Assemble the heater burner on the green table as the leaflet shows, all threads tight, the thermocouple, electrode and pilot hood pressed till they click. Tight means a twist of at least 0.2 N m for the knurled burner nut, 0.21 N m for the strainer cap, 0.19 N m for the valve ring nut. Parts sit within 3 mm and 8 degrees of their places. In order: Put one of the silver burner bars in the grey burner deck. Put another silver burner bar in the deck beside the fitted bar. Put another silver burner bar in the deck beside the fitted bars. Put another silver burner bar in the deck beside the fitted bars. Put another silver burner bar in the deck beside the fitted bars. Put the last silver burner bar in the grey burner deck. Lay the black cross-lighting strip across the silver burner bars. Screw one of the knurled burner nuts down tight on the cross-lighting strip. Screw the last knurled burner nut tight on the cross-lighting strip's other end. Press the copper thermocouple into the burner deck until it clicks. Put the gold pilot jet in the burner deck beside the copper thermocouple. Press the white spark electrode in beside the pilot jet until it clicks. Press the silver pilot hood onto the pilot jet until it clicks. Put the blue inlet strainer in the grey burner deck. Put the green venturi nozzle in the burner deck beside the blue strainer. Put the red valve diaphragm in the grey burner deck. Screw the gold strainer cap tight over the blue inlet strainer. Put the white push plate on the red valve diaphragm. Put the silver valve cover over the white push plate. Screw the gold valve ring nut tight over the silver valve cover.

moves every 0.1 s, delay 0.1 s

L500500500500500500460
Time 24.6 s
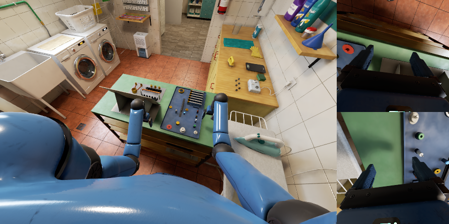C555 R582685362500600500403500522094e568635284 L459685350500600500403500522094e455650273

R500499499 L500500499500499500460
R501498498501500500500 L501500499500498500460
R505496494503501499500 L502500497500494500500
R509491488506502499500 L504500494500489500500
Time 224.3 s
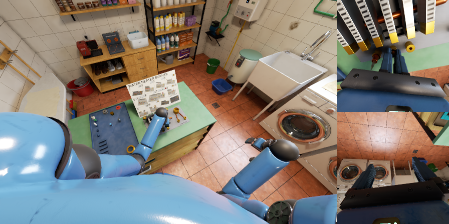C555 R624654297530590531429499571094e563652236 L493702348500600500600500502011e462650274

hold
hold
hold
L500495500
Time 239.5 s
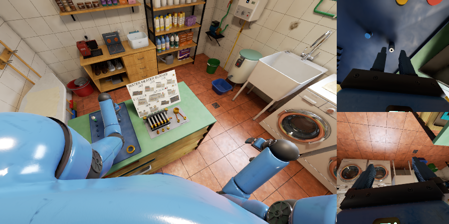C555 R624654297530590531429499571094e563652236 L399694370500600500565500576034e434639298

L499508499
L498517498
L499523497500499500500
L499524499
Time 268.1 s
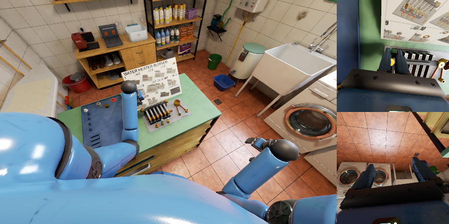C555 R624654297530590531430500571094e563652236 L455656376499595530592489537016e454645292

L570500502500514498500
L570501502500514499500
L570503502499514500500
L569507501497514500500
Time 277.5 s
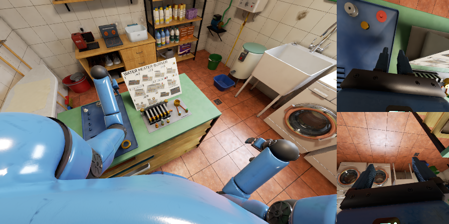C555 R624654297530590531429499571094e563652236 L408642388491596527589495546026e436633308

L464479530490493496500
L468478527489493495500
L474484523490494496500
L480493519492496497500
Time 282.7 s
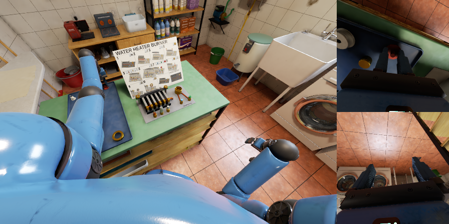C555 R624654297530590531429499571094e563652236 L385644406500600500580500559026e418591334

L500499500
hold
hold
hold
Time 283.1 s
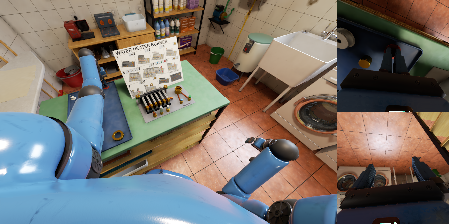C555 R624654297530590531429499571094e563652236 L385644406500600500580500559011e418591334

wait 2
L500499500
L500494500
L500487500
L500486499
L500490499
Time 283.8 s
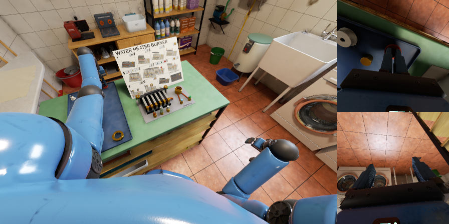C555 R624654297530590531429500571094e563652236 L385640406500600500580500559011e418591334

L500498500
L500508500
L500513500
L500512500
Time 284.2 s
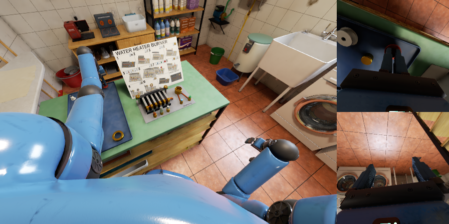C555 R624654297530590531429499571094e563652236 L385640406500600500580500559011e418590334

L500507500
hold
hold
hold
R500498500 L500498500
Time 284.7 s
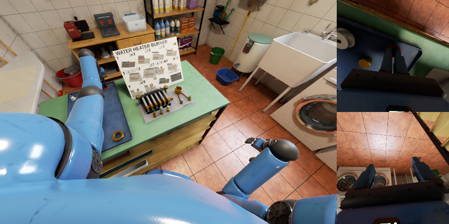C555 R624654297530590531429499571094e563652236 L385643406500600500580500559011e418591334

R500494500e500494500 L500494500e500496499
R500487500e500487500 L500487500e500489499
R500481499e500482500 L500480499e500483499
R500476499e502480502 L500475499e500480500
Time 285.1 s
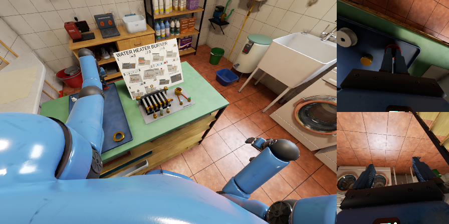C555 R624653297530590531429500571094e563653236 L385643406500600500580500559011e418592334

R500476500e502479502 L500476500e500480500
R500479500e501480501 L500479500e500480500
R500481500e500481500 L500481500e500481500
R501480500e501481500 L500480500e500481500
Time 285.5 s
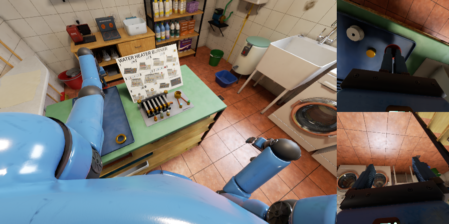C555 R624652297530590531429499571094e564653237 L385642406500600500580500559011e418592334

R500481500e500480500 L500481500e500482499
R500481500e499480499 L500481500e500482499
R500481500e499480499 L500481499e500481499
R500480500e500480500 L500480500e500480500
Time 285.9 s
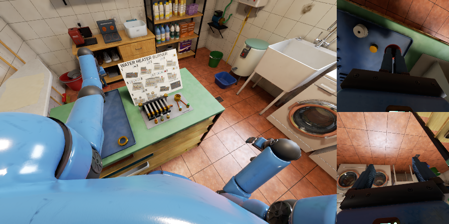C555 R624652297530590531429499571094e564653237 L385642406500600500580500559011e418592334

R500480499e500480500 L500480500e500481500
R500480500e500480500 L500479500e500481500
R500481500e500480500 L500481500e500481499
R500483500e498481498 L500483500e500482499
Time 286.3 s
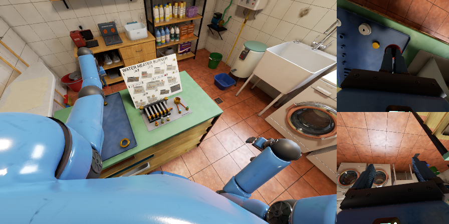C555 R624652297530590531429499571094e564653237 L385642406500600500580500559011e418592334

R500488499e496481496 L500488500e500484499
R500494499e497489497 L500494500e500491499
hold
R500500500 L500500500
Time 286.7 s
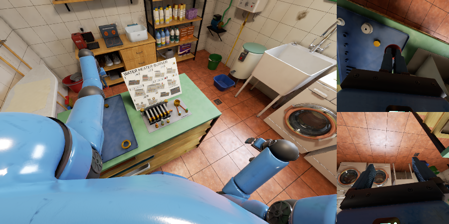C555 R624654297530590531429499571094e563652236 L385644406500600500580500559011e418591334

hold
hold
R500499500 L502499497502501501500
L506499493504502501500
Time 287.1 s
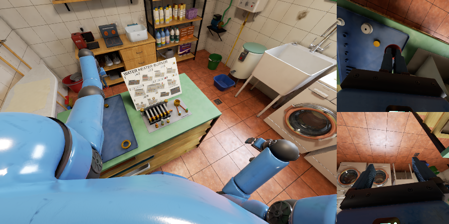C555 R624654297530590531429500571094e563652236 L385643406500600500581500559011e418591334

L512500488505502502500
L516499485507503503500
L518500483508503504500
L521500481508503504500
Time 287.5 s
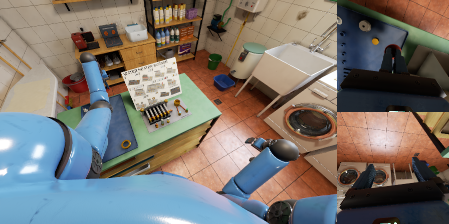C555 R624654297530590531429500571094e563652236 L391643401496599510583498556011e423608327

L527500475509505504500
L532499470510506504500
L538504466509507503500
L545512462506508502500
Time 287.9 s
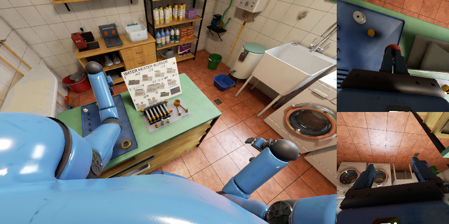C555 R624654297530590531429500571094e563652236 L403643390490596526587496549011e431627313

L550519463503508501500
L552522467500508500500
L554520474499508499500
L556515482500509498500
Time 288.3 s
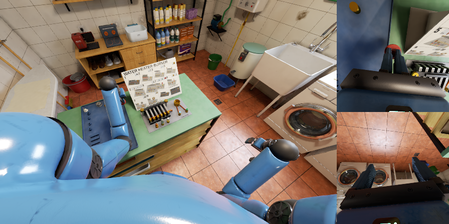C555 R624654297530590531430500571094e563652236 L425651375492595531592495538011e443642296

L559508491500509498500
L561503500500509497500
L563498508500509497500
L564494514499509497500
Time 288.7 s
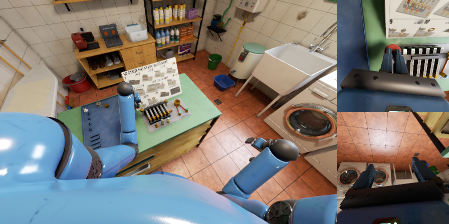C555 R624654297530590531430500571094e563652236 L451654372499595532596492526011e452646289

L565489519499509497500
L566485522500509498500
L567487523499508498500
L567494524496508499500
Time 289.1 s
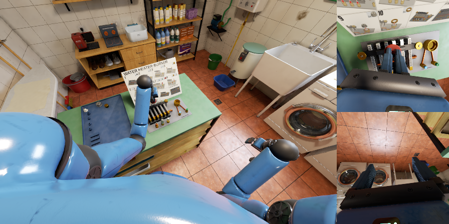C555 R624654297530590531430500571094e563652236 L479649380506595530599490513011e461641298

L563506523492508501500
L555521520489507502500
L548530518489506503500
L541531515490505504500
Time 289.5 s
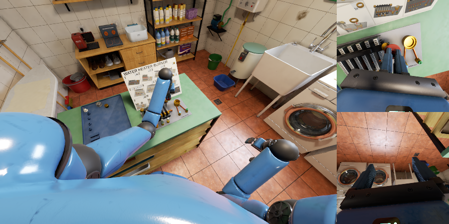C555 R624654297530590531429500571094e563652236 L505655390506599516600493503011e474631311

L533527512490504504500
L526523510492504503500
L517515506495503502500
L509508503497501501500
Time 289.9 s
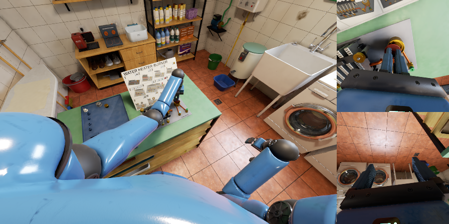C555 R624654297530590531429500571094e563652236 L519666394501600502600499497011e484617321

hold
hold
hold
hold
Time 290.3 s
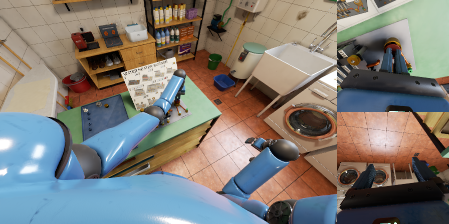C555 R624654297530590531429499571094e563652236 L520667395500600500600500497011e486613323

L500504500
L500508499
L499509499
L499509500
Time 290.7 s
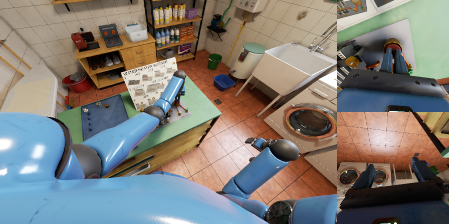C555 R624654297530590531429499571094e563652236 L520669395500600500600500497011e486613323

L500507500
L500504500
hold
hold
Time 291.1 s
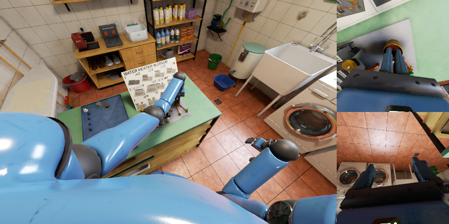C555 R624654297530590531429499571094e563652236 L520672395500600500600500497011e486613323

L500500499500500500533
hold
hold
hold
hold
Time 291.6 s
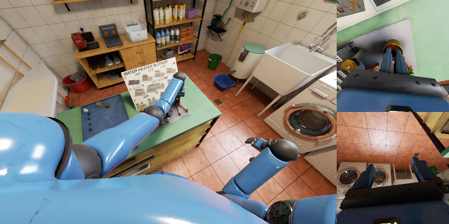C555 R624654297530590531429499571094e563652236 L520672395500600500600500497019e486614322

hold
hold
hold
L499498500
L498490500501499500500
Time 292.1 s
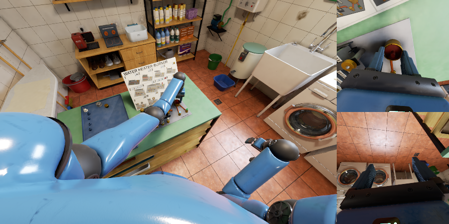C555 R624654297530590531429499571094e563652236 L520672395500600500600500497044e486614323

L494481499502497499500
L485474496504492498500
L475471493507487496500
L467473491509482495500
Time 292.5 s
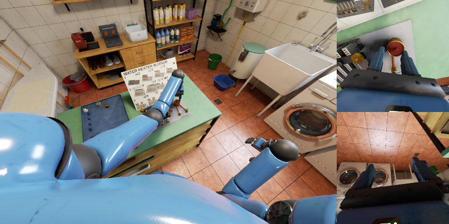C555 R624654297530590531429499571094e563652236 L517665394502600504600498503044e483618320

L455481488511476493500
L445490486512472492500
L436496483510468492500
L431498480506464492500
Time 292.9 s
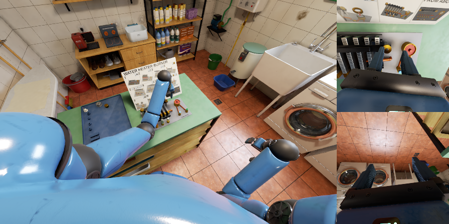C555 R624654297530590531429499571094e563652236 L498656389508597522593485535044e471633308

L428500479503463492500
L428502479500463493500
L429504480499463494500
L430506481499462494500
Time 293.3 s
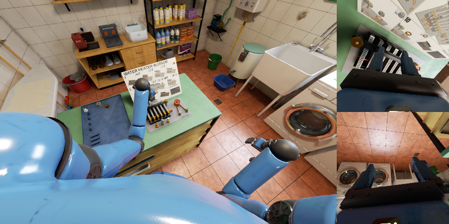C555 R624654297530590531429499571094e563652236 L468656380504595531559472576044e458643295

L431507483499462494500
L433508485500463494500
L434508489501463494500
L435508493501462494500
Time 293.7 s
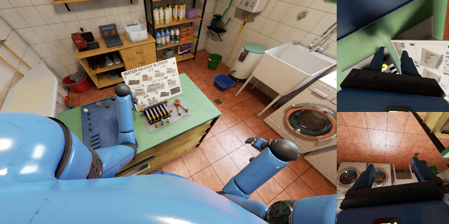C555 R624654297530590531429499571094e563652236 L438659372496595531507469595044e449646288

L438508500501463493500
L440509506502463493500
L443509513500463493500
L445508519498463491500
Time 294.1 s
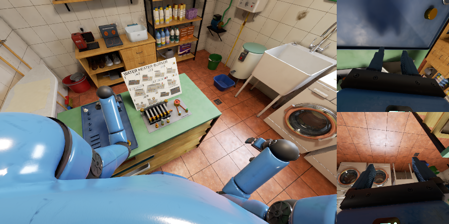C555 R624654297530590531429499571094e563652236 L411662372490595529452470582044e441645289

L450507523495465491500
L456507524491468490500
L462507522489472490500
L468505519489477492500
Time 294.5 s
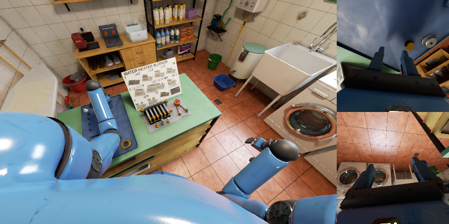C555 R624654297530590531429499571094e563652236 L389666381492598516413485548044e429634304

L475504515491481494500
L485501510494488497500
L493500505497494499500
hold
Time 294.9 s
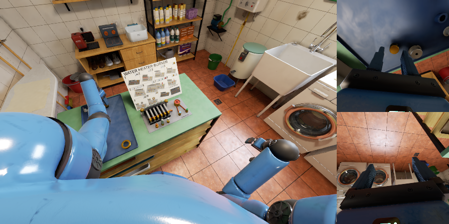C555 R624653297530590531429500571094e563652236 L378668387500600500403499523044e418617317

hold
hold
hold
hold
L499508501
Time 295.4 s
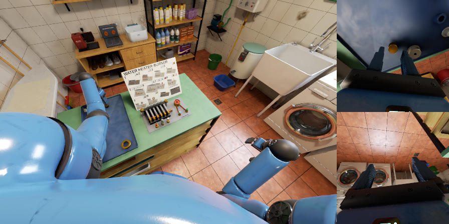C555 R624654297530590531429499571094e563652236 L377668388500600500402500521044e417616319

L499516502
L499523502500500499500
L499524502
L499518501
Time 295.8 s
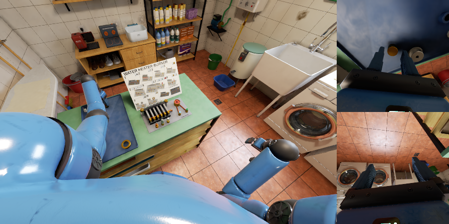C555 R624654297530590531429499571094e563652236 L377675388500600500402500521044e417615319

L500509500
hold
hold
hold
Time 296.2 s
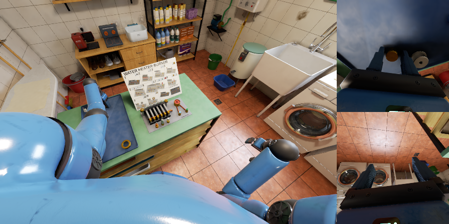C555 R624654297530590531429500571094e563652236 L377680388500600500402501521044e417614320

L500500500500500500460
L500500500500500500460
L500500500500500500460
hold
L500499500500500500466
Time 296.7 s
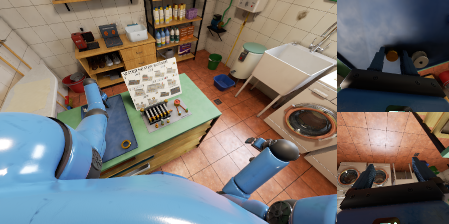C555 R624654297530590531429500571094e563652236 L377680388500600500402501521034e417614320

L500499500
hold
L500499500
L500494500
L501486499
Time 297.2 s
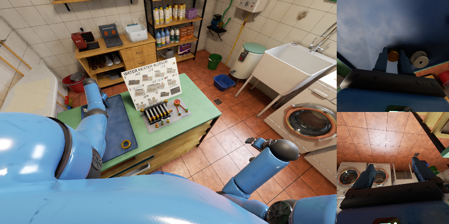C555 R624654297530590531429500571094e563652236 L377680388500600500402501521028e417614320

L505477498502499501500
L512469495505497503500
L517464492506496503500
L524467490508495503500
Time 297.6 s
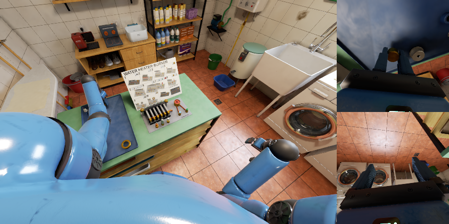C555 R624653297530590531429500571094e563652236 L380670387498600504402497519028e420620316

L534473488511494503500
L540478486512492504500
L549484483512490502500
L559493481511489499500
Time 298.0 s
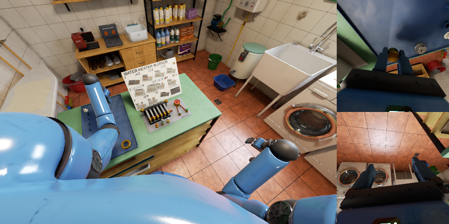C555 R624654297530590531430500571094e563652236 L393658383491598519401489508028e430633306

L565498480508488496500
L567499481505488493500
L567500483503488491500
L567501485502488491500
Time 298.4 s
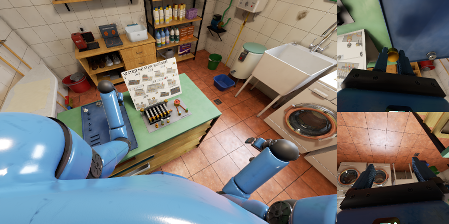C555 R624654297530590531430500571094e563652236 L420656374491595530401494489028e443644292

L569501487501488490500
L569501489500488490500
L569500492500489490500
L570500494499489490500
